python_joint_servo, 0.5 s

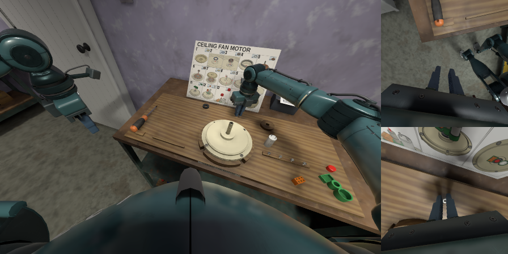R joints 76 31 -78 60 78 -88 19, 592 -245 28, 0 1 -100, 15 -99 -1, 10. L joints 123 70 -114 121 103 -91 3, 370 303 174, 1 0 -100, -71 -71 0, 20. Torso joints 388. Base. Head 0 48. Camera 108 0 464, 67 0 -74, 0 -100 0
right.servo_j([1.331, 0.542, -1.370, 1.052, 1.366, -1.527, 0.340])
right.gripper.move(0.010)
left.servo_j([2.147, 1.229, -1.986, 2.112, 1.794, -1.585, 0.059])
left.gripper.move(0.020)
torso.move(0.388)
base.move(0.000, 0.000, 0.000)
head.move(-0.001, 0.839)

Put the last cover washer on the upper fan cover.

right.servo_j([1.373, 0.551, -1.348, 1.189, 1.380, -1.615, 0.412])
right.gripper.move(0.000)
left.servo_j([2.147, 1.229, -1.986, 2.111, 1.794, -1.585, 0.058])
base.move(0.000, 0.000, -0.001)
head.move(-0.002, 0.837)
